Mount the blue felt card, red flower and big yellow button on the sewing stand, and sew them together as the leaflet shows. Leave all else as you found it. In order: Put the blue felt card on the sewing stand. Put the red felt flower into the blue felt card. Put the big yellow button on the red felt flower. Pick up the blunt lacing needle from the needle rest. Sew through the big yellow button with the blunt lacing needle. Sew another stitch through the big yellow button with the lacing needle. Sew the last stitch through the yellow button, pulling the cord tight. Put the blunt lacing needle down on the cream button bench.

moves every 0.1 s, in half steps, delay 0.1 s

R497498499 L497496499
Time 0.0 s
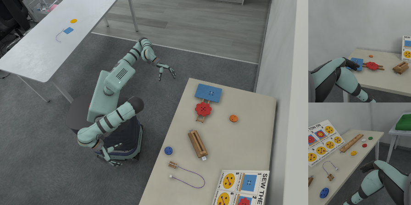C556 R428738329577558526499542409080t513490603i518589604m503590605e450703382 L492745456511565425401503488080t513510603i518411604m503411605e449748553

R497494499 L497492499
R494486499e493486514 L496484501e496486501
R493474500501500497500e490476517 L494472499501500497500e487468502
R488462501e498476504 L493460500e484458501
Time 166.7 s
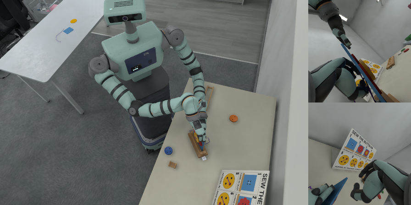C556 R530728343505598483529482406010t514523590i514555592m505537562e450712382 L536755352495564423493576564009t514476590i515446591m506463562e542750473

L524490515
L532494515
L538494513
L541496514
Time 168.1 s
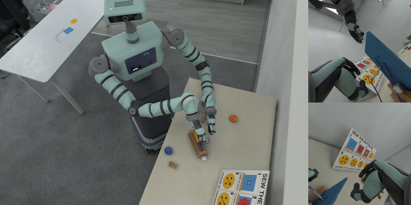C556 R530728343505598483529482406010t514523590i514555592m505537562e450712382 L549753357495564423493576564009t514476590i515446591m506463562e552744479

L485502496
L473506492
L469508490
L469506490
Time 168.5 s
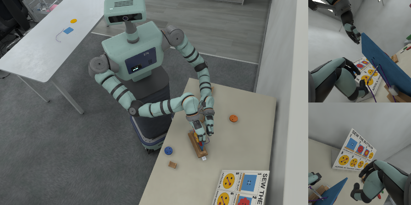C556 R530728343505598483529482406010t514523590i514555592m505537562e450712382 L545755356495564423493576564009t514476590i515446591m506463562e550745478

L476506490
L486508490
L491508490
L493506490
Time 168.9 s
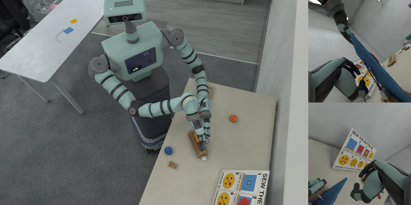C556 R530728343505598483529482406010t514523590i514555592m505537562e450712382 L542757353495564423493576564009t514476590i515446591m506463562e546748475

hold
hold
L498496501t500498500i500502500
Lt500495500i500505500
hold
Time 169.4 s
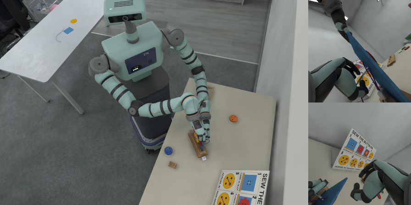C556 R530728343505598483529482406010t514523590i514555592m505537562e450712382 L541758352495564423493576564009t514476590i515446591m506463562e545748474

Li500505500
Li500505500
Li500505500
Lt500498500i500505500
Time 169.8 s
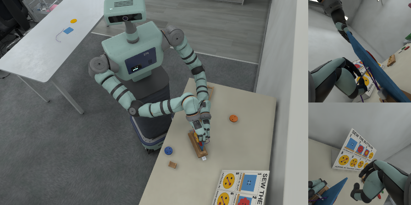C556 R530728343505598483529482406010t514523590i514555592m505537562e450712382 L541758352495564423493576564001t514471590i515452592m506463562e545748474

Lt500497500i500504499
Lt500496500i500500499
Lt501499499i501502499
Lt501497497i501505497m500500498
